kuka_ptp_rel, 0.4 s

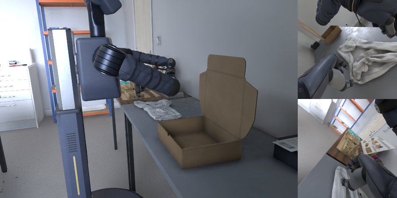R joints 63 -14 -89 90 48 -50 20, 301 320 71, 2 20 -98, 6 98 20, 18, tips 15 23 124, 15 70 125, 7 43 74, -10 40 66, -21 39 59. L joints 84 56 -97 83 126 -75 -91, 498 268 71, 1 0 -100, 35 94 0, 18, tips 15 -24 124, 15 -70 125, 7 -44 74, -10 -41 65, -21 -39 60. Torso joints 637. Base. Camera -38 -1119 433, 27 93 -25, 96 -28 -4

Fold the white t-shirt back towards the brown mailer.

R: PTP_REL {A1 5.71, A2 6.91, A3 2.55, A4 7.24, A5 11.05, A6 -7.90, A7 -4.87}
R: GRIP(18.3)
L: PTP_REL {A1 3.43, A2 1.40, A3 -1.83, A4 10.38, A5 -1.70, A6 8.64, A7 15.00}
L: GRIP(18.2)
